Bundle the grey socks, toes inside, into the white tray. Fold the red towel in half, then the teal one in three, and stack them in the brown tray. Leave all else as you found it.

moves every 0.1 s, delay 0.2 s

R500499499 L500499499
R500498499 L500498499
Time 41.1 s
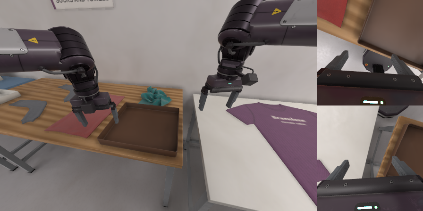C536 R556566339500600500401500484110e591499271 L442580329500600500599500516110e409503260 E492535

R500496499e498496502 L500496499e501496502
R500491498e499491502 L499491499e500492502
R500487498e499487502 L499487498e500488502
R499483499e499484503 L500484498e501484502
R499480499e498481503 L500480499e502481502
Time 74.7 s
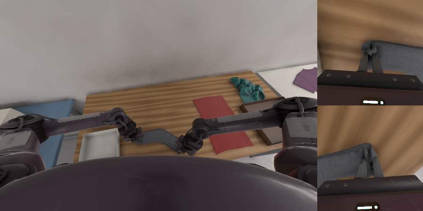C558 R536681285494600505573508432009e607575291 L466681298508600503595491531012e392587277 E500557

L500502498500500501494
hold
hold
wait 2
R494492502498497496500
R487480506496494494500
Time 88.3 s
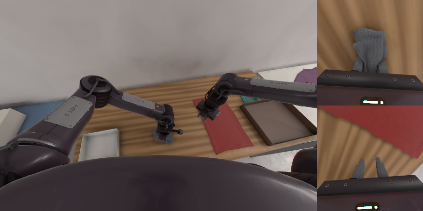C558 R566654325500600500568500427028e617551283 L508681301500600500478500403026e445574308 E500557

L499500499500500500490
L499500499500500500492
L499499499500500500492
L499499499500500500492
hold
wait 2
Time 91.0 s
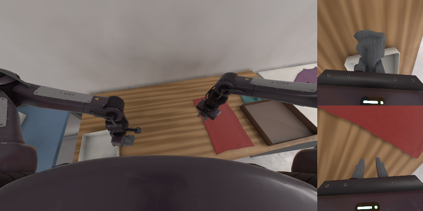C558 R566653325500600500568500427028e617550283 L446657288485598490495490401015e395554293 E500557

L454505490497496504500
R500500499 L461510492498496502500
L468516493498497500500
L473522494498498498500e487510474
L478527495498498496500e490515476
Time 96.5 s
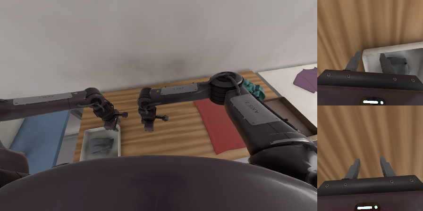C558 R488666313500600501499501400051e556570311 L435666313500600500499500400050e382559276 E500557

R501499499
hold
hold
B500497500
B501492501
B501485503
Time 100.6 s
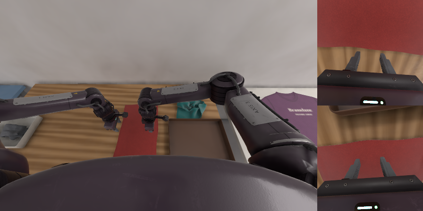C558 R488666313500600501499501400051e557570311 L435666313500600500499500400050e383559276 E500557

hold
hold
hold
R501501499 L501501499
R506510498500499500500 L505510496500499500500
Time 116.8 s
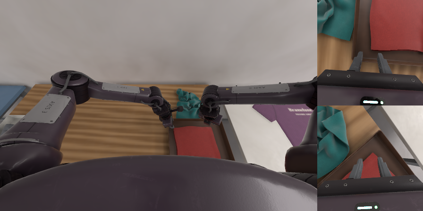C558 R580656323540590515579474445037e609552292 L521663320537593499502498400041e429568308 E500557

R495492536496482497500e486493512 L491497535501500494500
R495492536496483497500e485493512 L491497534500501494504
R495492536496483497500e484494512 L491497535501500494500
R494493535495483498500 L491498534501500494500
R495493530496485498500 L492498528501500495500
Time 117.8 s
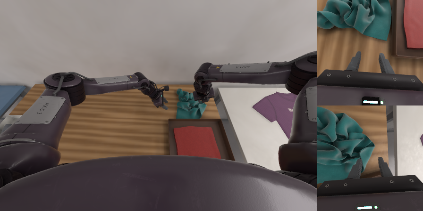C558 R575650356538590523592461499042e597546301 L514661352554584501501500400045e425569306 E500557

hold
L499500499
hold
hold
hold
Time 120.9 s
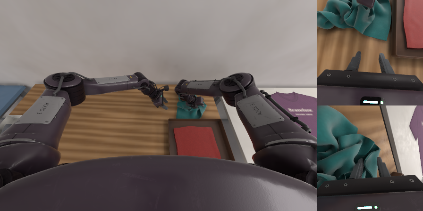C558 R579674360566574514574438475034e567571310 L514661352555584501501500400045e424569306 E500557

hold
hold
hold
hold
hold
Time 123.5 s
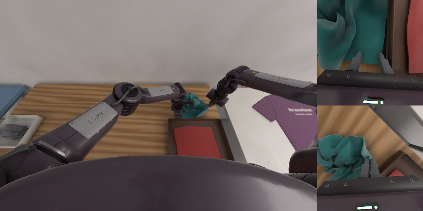C558 R587658351500599510572507430003e616555285 L538680343522598497489500401042e472575302 E500557

L498502498500500500490
hold
L498502498500500500490
L498502497500500500490
L497502497500501500490
L497502497500500500490
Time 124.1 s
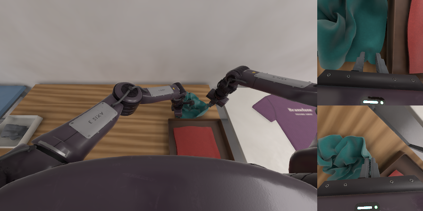C558 R587658351500599510572507430003e616555285 L538680343522598498489500401024e472575302 E500557

L498502498500500500493
L498502498500500500493
hold
hold
hold
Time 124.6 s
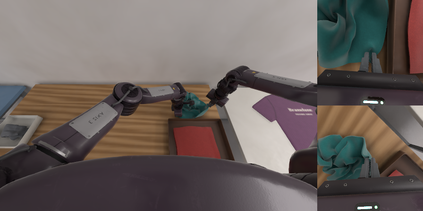C558 R587658351500599510572507430003e616555285 L538680343522598498489500401007e472575302 E500557

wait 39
R499490500501506501500 L497487498501498501500
R500481501501512502500 L497470499502495503500
R500474501501515503500 L497456502504493504495
R499472500501517503500 L497450501505492504500e492469510
R500471500501518503500 L498448502504492504500e498466506
R500470500501518503500 L498448502504492504500
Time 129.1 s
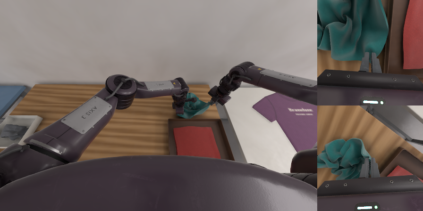C558 R587651352499599511560509421003e617553282 L537669343518598502495503400005e467568305 E500557

R499469502502518503500 L496448503505493504500
R496466503502517503500 L493447504505493504500
R493463503503515504500e501489497 L489447505505494503500
R489460503505513505500 L485447506506495502500e491464499
R485457504507511505500 L480449507507497501500e484460498
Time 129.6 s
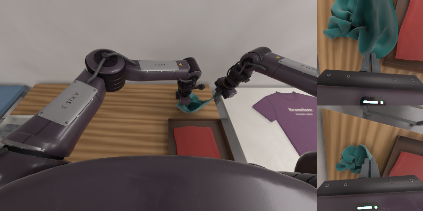C558 R587634353497599515530515406003e620549278 L536640345509599514509513401003e463550309 E500557

R483455504508509505500 L476451507507498500500e479457495
R480452505509506506500 L473452509508499498500e472463495
R478452505509504506500 L470455509508501497500e466472495
R475451506510503506500 L468456510508502497500
R473452507510503505500e498485499 L466457510508501498500
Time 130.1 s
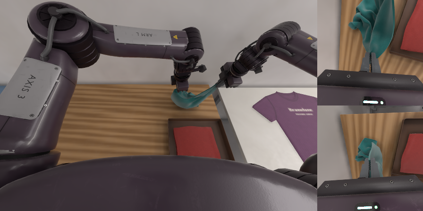C558 R579610356491595529509529405003e623544273 L525612350507596527514526405003e451528307 E500557

R471454506509503505500e496483502 L464459510508501498500
R469456506509503505500e494488507 L463460509508501499500
R466460506508502505500e492485509 L460463509508501499500
R463461506508502504500e489479510 L458464509508501499500
R460464506507502504500e486480514 L456467509508501500500
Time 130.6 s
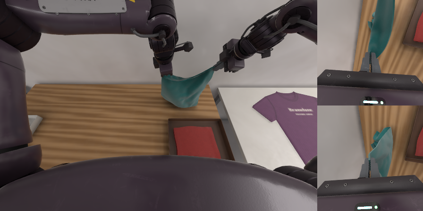C558 R565585360484588545499546411003e622537272 L507589356512590541513540409003e430517301 E500557

R457466506507502504500e482478516 L454469509508500501500
R455470506506502503500e478474517 L453471509507500501500
R454472506505502503500e475476519 L452473508507500501500
R453474506505501503500e472479521 L451474507508500501500
R452475505505501502500 L451475507508500502500
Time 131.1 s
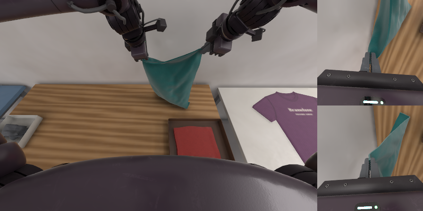C558 R543566363480580557492557418003e614525279 L483572361513583554512553416003e408513289 E500557

R452475505505502502500 L451476507507500502500
R452475506504502503500e463475513 L451476508507499501500
R453475506504501503500e461474509 L451475508507499501500
R455475505505501503500e462481510 L453476506507500502500
R461479504504501502500 L460479505507500502500
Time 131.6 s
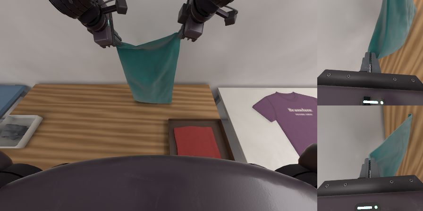C558 R517553367478574563487562423003e597512288 L456558365511575565510564424003e391517275 E500557

R470483503503501502500 L469483504505499501500
R485490501 L484489502503500501500
hold
R504499499 L504499499
hold
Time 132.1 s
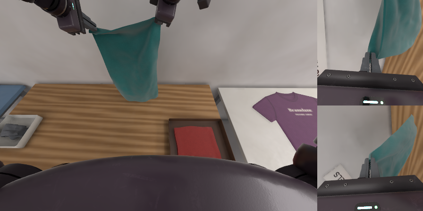C558 R499543369477570567484566426003e582505292 L437548368509569572509571430003e384522266 E500557

hold
hold
hold
hold
L502499498
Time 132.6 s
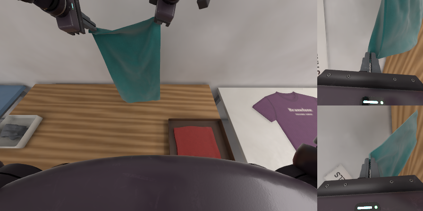C558 R498543369476570568483566426003e581505292 L437548368509569572508571431003e383522266 E500557

hold
hold
hold
hold
hold
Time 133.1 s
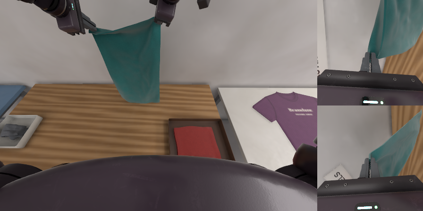C558 R498543369476570568483566426003e581505292 L437548368509569572508571431003e383522266 E500557

hold
hold
hold
hold
hold
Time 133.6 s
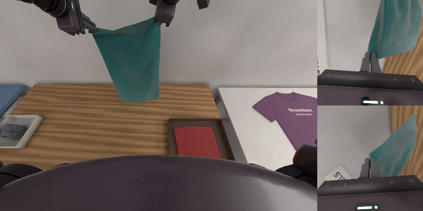C558 R498543369476570568483566426003e581505292 L437548368509569572508571431003e383522266 E500557

hold
hold
hold
hold
hold
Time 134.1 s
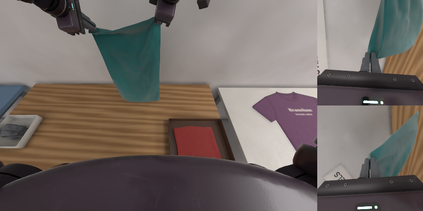C558 R498543369476570568483566426003e581505292 L437548368509569572508571431003e383522266 E500557

hold
hold
hold
hold
hold
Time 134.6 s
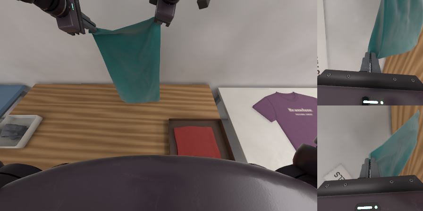C558 R498543369476570568483566426003e581505292 L437548368509569572508571431003e383522266 E500557

hold
hold
hold
hold
hold
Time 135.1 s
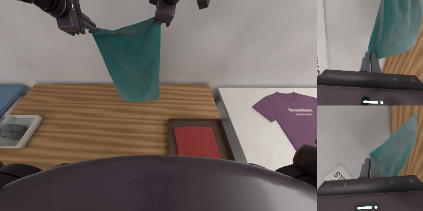C558 R498543369476570568483566426003e581505292 L437548368509569572508571431003e383522266 E500557

hold
hold
hold
hold
hold
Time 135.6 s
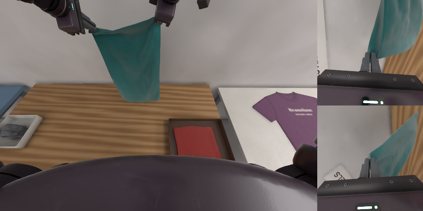C558 R498543369476570568483566426003e581505292 L437548368509569572508571431003e383522266 E500557

hold
hold
hold
hold
hold
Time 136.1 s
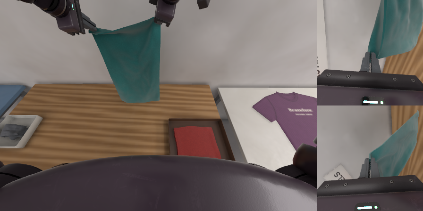C558 R498543369476570568483566426003e581505292 L437548368509569572508571431003e383522266 E500557

hold
hold
hold
hold
hold
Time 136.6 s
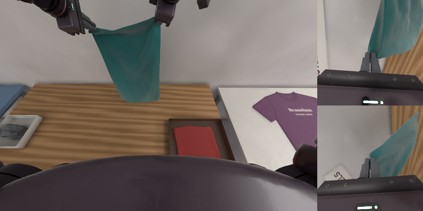C558 R498543369476570568483566426003e581505292 L437548368509569572508571431003e383522266 E500557

hold
R502507485498500499500e501497498 L502507484498500499500
R502517470494499498500e503492492 L502516470495500499500
R501522458492499497500e504493491 L501521459493501499500e491508486
R501525453491499497500e502492490 L501525454491501498500e491506482
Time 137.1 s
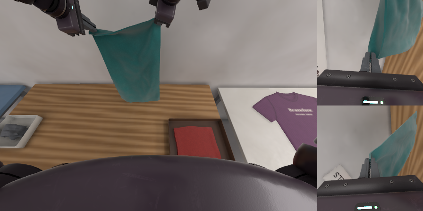C558 R498544367477571566484564425003e582504291 L437550365509570571509570429003e382523264 E500557

R501529453490499497500e502494493 L502529454488501498500e492503482
R502531455490499497500e501498497 L502532455486502499500e495502487
R502533459491499496500e498495496 L502534459485502500500e496504493
R502534461492499496500e495495497 L502535461483501501500e498504498
R500535461492499496500e494500503 L501536461482501501500e500499499
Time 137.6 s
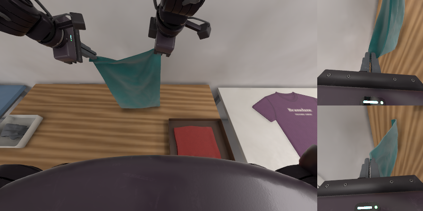C558 R499559344480582554489552416003e584500287 L437565343513581557509556418003e377527255 E500557

R501535462492499496500e493504508 L501535462482502502500e501498500
R501534462492499496500e492505509 L501534462482502502500e501500504
R501534462493499496500e490505510 L501534462482502501500e501502506
R500534463493499497500e488506511 L502533463482502501500e501502506
R500534463493499497500e486507512 L501533463482502502500e502500508
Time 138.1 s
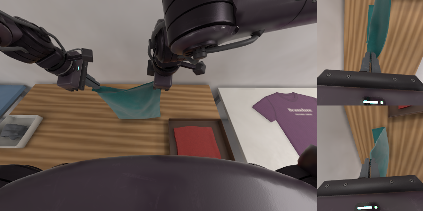C558 R499579323486590541494540409003e581500288 L438585322512595527506527404003e376529254 E500557

R501534463492499496500e483508513 L501534462482501502500e503500510
R501535463491499496500e481509515 L501534462483501503500
R501537462490499496500e480513517 L501535461483502504500
R501538461489499496500e479517518 L501536462483502506500
R501538462487499496500e481523520 L501537462485502508500
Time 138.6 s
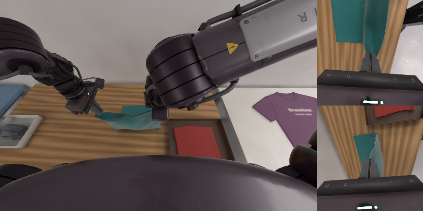C558 R499598303493596528498528404003e572503294 L438604302510599494503494400003e377530257 E500557

R501538463486500497500e483530522 L501538463486502510500
R501538463485500497500 L501538464486502511500
R501537465485500497500 L501536465487502511500
R501531470487500497500 L501530470490502509500
R501524476490500498500 L501523476492501507500
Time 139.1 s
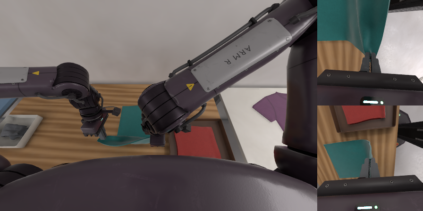C558 R500620283500600504500504400003e561517305 L439625282494593465503465406003e385529274 E500557

R500513485494499499500 L501513485495501504500
hold
R501499498
hold
hold
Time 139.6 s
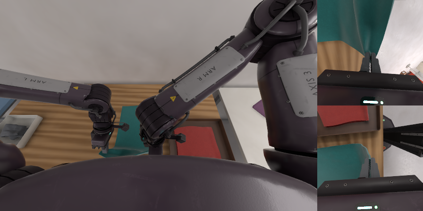C558 R500631272504599488501488401003e555526309 L439636271483587453505454412003e393534286 E500557

hold
R502500500 L502499500
R503500501 L503499501
hold
hold
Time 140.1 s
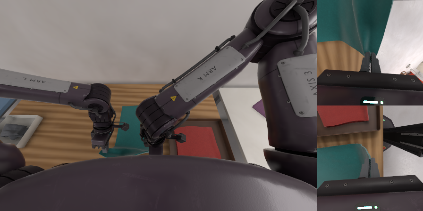C558 R500630273504599488501488401003e556526309 L439636272483587454505454411003e393534287 E500557

hold
R501501500 L500500499501499500500
R501507506504500501500 L500505502504498497500
R501516513509499502500 L501512506507498493500
R500523519511498502500e488504501 L500518511510497491500
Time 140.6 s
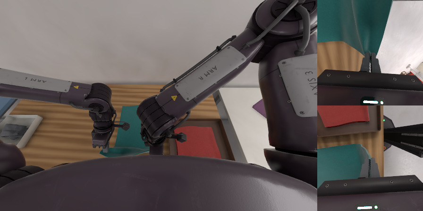C558 R500631273504599488501488401003e556527309 L439636272483587454506454411003e392534287 E500557

R500528525511498502500 L500522516513497491500
R500531531507498502500 L500525522515498493500e480522479
R501533535503499502500 L500527527516499496500e484527484
R502534538499500501500 L500528531516499498500e491527490
R502534536497500501500 L501529532516499499500e495524495
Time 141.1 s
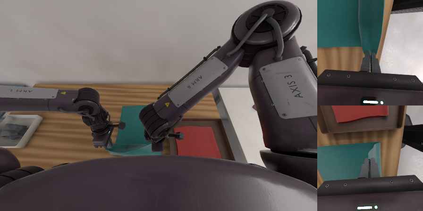C558 R500644286501600505504505400003e552531311 L439647280498596472504472404003e383541276 E500557

R501533530497500501500 L500529527513500500500e497523497
R500531524498500500500e500527504 L500528521510500500500e499523499
R500531517e504536503 L500529515507500500500e504519504
R500531512 L501530512504500500500
R501530509e508541499 L502529509
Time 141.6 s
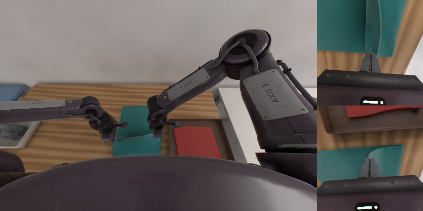C558 R499663304500600500504500400003e553544313 L438663295500600496505496400003e380555273 E500557

R501526506500500500522e508538498 L501526506501500500522
R503516502500500500500 L501515503
L501504500
hold
hold
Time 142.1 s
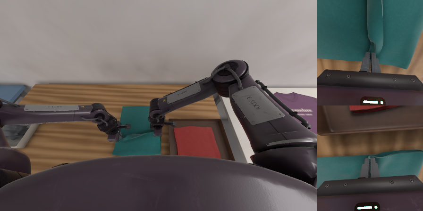C558 R499678308501600500504500400003e556561312 L437678300500600500505500400009e383561277 E500557

hold
hold
hold
R500494509 L501493513
R500488518 L500488528
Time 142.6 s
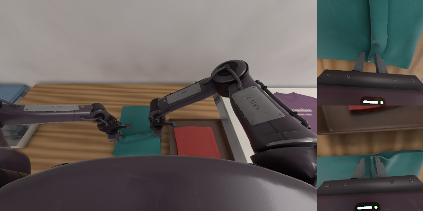C558 R499678309500600500504500400025e556561313 L438678300500600500505500400025e384562278 E500557

R500484527 L500485539
R500485533499500501506 L499485545499500500506
R500488540498500502500e497491501 L499488548e518493522
R500492545498500502511 L498491548498500500511
R499494547498500502500 L497493548497500500500
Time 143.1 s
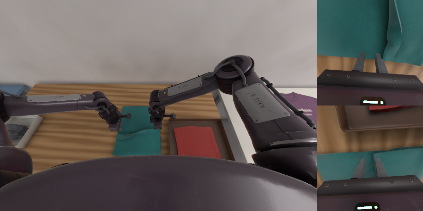C558 R498672320500600499504499400025e557557313 L437672317500600499505499400025e387559283 E500557

R499494548498500502516 L497494548498500500511
R499494548498500502500 L498495548498500501500
R500495546497500502503 L498495546498500501503
R501495539e468519494 L499494540498500500500
R500495531499500501500e466522490 L498495531
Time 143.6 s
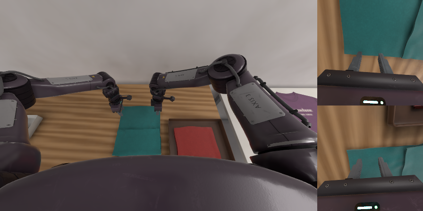C558 R497669347496600494504495400041e550557312 L434669343500600494505494400041e400558295 E500557

R500497515e475516491 L499497516
R500498503 L500498503
hold
hold
hold
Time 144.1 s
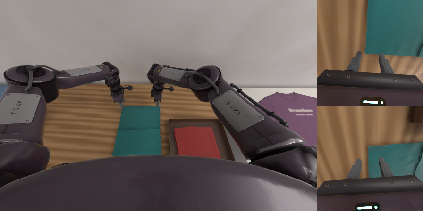C558 R496668360495599491505491400044e538564309 L433667357501600492505492400044e411560301 E500557

hold
R503499497
R503498496 L500500498
R503498496
hold
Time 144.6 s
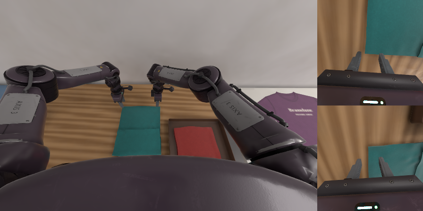C558 R496668360495600491505492400044e539564309 L433667357500600493505492400044e411560302 E500557

hold
L501499498
R502505496500500501500 L502505497
R502519491500501502500 L503519495500501500500
R502529489500501504500 L503529494
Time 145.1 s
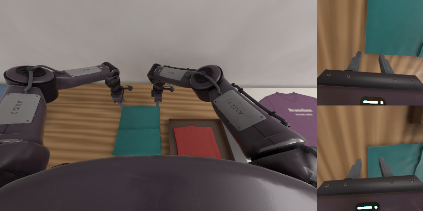C558 R497668360495600492504492400044e540564309 L433668357500600493505493400044e410560302 E500557

R502528492500501507500 L503528496
R502520495501501507500 L502521497
R502510496 L501510497
L501501498
R501500497500500500460 L500500498500500500490
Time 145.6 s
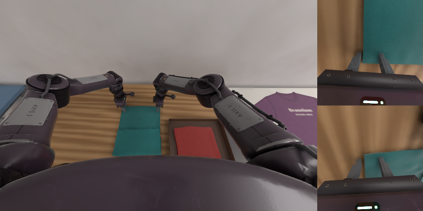C558 R497680357486599492503492400043e544572309 L434681356500600492504492400044e414568302 E500557

R501500497499500500460 L500500499499500500490
R501500497499500501460 L500500499499500500490
hold
L501500498500500501490
R501500498500500500490 L501500498500500500490
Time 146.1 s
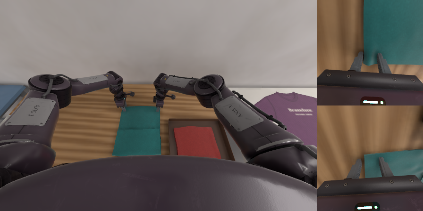C558 R497681357485599492503492400037e545572309 L434681356501600492504492400035e415568303 E500557

R502500499500500499492 L501500498500500500490
R502500498500500499490 L500500499501500500490
R502500498500500500490 L500500499501500500490
R502500498500500500490 L500500499500500500490
R502500498501500500492
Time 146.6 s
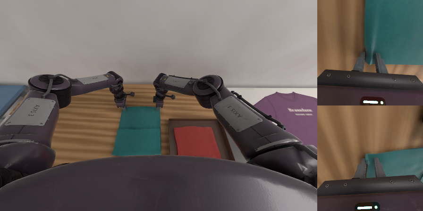C558 R497681357485599491504492400020e544572309 L434681356501600492504492400025e415568303 E500557

R501501498500500500494
R502500498500500500495 L500500499501500500492
R502500498500500500494 L500500499501500500492
L500500500501500501492
hold
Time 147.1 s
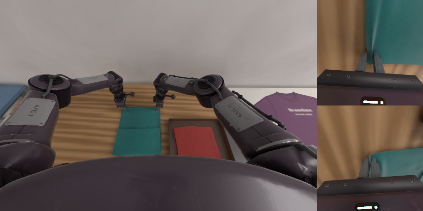C558 R497680358485599492503492400006e544572309 L434681356501600492504492400015e415568303 E500557

L500500499500500500500
R501501498500500500490
hold
hold
hold
hold
